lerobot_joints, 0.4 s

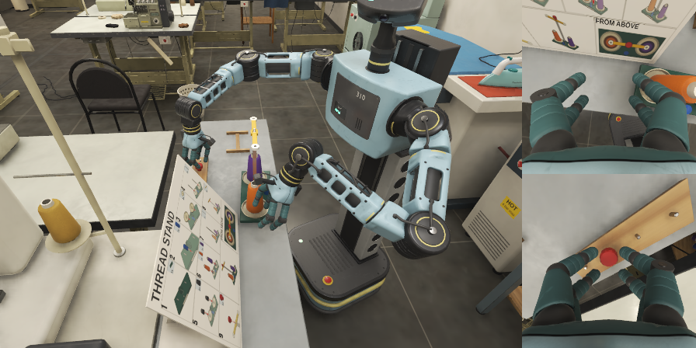R joints 87 40 -98 71 91 -80 -5, 569 -261 59, 0 1 -100, 80 59 0, 27, tips 18 -22 131, 19 22 131, -19 22 131, -19 -21 131. L joints 52 46 -53 124 51 -92 140, 482 141 131, 44 -11 -89, -22 -97 1, 61, tips 19 39 131, 19 -39 131, -19 -39 131, -19 39 131. Torso joints 622. Base. Camera 725 631 754, -32 -68 -66, -91 42 1
{"right_j1.pos": 87.1, "right_j2.pos": 40.4, "right_j3.pos": -98.3, "right_j4.pos": 71.4, "right_j5.pos": 91.4, "right_j6.pos": -79.6, "right_j7.pos": -5.5, "right_grip.pos": 25, "right_thumb_x.pos": 18.3, "right_thumb_y.pos": -21.9, "right_thumb_z.pos": 131.5, "right_index_x.pos": 18.6, "right_index_y.pos": 21.7, "right_index_z.pos": 131.1, "right_middle_x.pos": -18.6, "right_middle_y.pos": 21.8, "right_middle_z.pos": 131.1, "right_ring_x.pos": -18.6, "right_ring_y.pos": -21.5, "right_ring_z.pos": 131.3, "left_j1.pos": 52.0, "left_j2.pos": 46.5, "left_j3.pos": -53.4, "left_j4.pos": 124.3, "left_j5.pos": 51.1, "left_j6.pos": -92.2, "left_j7.pos": 139.6, "left_grip.pos": 55, "left_thumb_x.pos": 18.8, "left_thumb_y.pos": 38.9, "left_thumb_z.pos": 130.7, "left_index_x.pos": 18.6, "left_index_y.pos": -38.8, "left_index_z.pos": 130.8, "left_middle_x.pos": -18.6, "left_middle_y.pos": -39.2, "left_middle_z.pos": 131.0, "left_ring_x.pos": -18.6, "left_ring_y.pos": 38.8, "left_ring_z.pos": 131.1, "t1.pos": 621.7, "forward.pos": 0.0, "left.pos": 0.0, "turn_left.pos": 0.0}

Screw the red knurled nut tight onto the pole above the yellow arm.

{"right_j1.pos": 85.2, "right_j2.pos": 39.7, "right_j3.pos": -98.5, "right_j4.pos": 70.4, "right_j5.pos": 90.6, "right_j6.pos": -77.6, "right_j7.pos": -5.7, "right_grip.pos": 25, "right_thumb_x.pos": 18.4, "right_thumb_y.pos": -22.0, "right_thumb_z.pos": 131.5, "right_index_x.pos": 18.6, "right_index_y.pos": 22.2, "right_index_z.pos": 131.1, "right_middle_x.pos": -18.6, "right_middle_y.pos": 21.7, "right_middle_z.pos": 131.6, "right_ring_x.pos": -18.6, "right_ring_y.pos": -21.8, "right_ring_z.pos": 131.3, "left_j1.pos": 52.0, "left_j2.pos": 46.5, "left_j3.pos": -53.4, "left_j4.pos": 124.3, "left_j5.pos": 51.1, "left_j6.pos": -92.2, "left_j7.pos": 139.6, "left_grip.pos": 55, "left_thumb_x.pos": 18.8, "left_thumb_y.pos": 38.9, "left_thumb_z.pos": 130.7, "left_index_x.pos": 18.6, "left_index_y.pos": -40.0, "left_index_z.pos": 130.8, "left_middle_x.pos": -18.6, "left_middle_y.pos": -39.6, "left_middle_z.pos": 131.3, "left_ring_x.pos": -18.6, "left_ring_y.pos": 38.5, "left_ring_z.pos": 131.1, "t1.pos": 621.7, "forward.pos": -0.1, "left.pos": 0.0, "turn_left.pos": 0.0}
